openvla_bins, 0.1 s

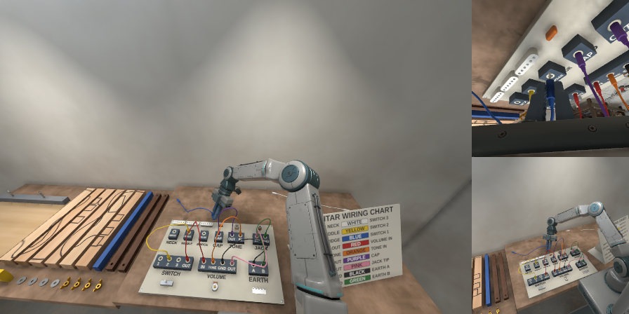R -105 291 783, -39 92 7, 64 32 -70, 10. Base. Camera 769, 0 -85 -53

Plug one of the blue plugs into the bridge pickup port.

119 137 123 128 123 134 0 128 128 128
